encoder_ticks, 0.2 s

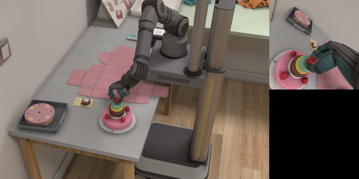R joints -62 46 28 81 -57 78 127, 234 453 135, 0 0 -100, 95 -32 0, 20, tips 12 23 104, 18 56 105, 3 56 105. Torso joints 577. Base. Camera -126 1564 1120, 19 -76 -62, -97 -25 1
1339,2571,2366,2970,1397,2935,3491,20,12,23,104,18,56,105,3,56,105,577,0,0,2048

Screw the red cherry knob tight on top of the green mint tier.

1339,2570,2366,2970,1396,2936,3490,5,14,34,101,17,50,103,3,53,104,577,0,0,2048
